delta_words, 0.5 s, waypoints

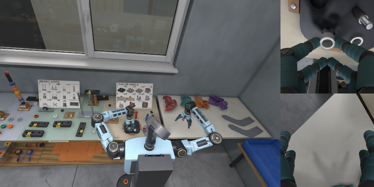R 508 1029 873, 0 100 -1, -81 1 59, 112, tips 19 -66 131, 19 66 131, -19 66 131, -19 -66 131. L 20 1184 873, 8 97 -23, 95 0 33, 18, tips 19 17 131, 19 -17 131, -19 -7 128, -19 7 128. Base. Camera 1236, 7 64 77, 99 -10 0

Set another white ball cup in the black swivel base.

R right 0t500500500i500500500m500500500r500500500 L right 3 down 16 near 1 tipaway 0 close 14t500492497i500514495m500502499r500497499 B500500500
